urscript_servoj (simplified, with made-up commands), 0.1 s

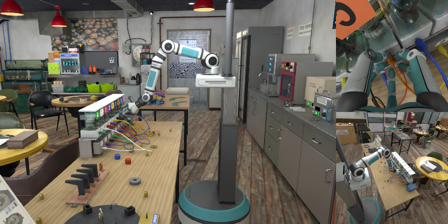R joints -18 66 97 -151 38 -20, 733 143 967, 80 -6 -59, -59 -13 -79, 33, tips 0 -24 147, 24 -8 147, 15 20 146, -15 20 146, -24 -8 146. Torso joints 919. Base. Camera 138 2084 1418, 12 -97 -21, -99 -12 -1
servoj([-0.3203, 1.1552, 1.6889, -2.6270, 0.6695, -0.3512])
rq_move(201)
set_thumb([0.000, -0.024, 0.147])
set_index([0.024, -0.008, 0.147])
set_middle([0.015, 0.020, 0.146])
set_ring([-0.015, 0.020, 0.146])
set_little([-0.024, -0.008, 0.146])
set_torso([0.919])
set_base([0.000, 0.000, 0.0000])

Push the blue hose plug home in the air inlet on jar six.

servoj([-0.3505, 1.0845, 1.7373, -2.4748, 0.6679, -0.4270])
rq_move(202)
set_little([-0.023, -0.007, 0.146])
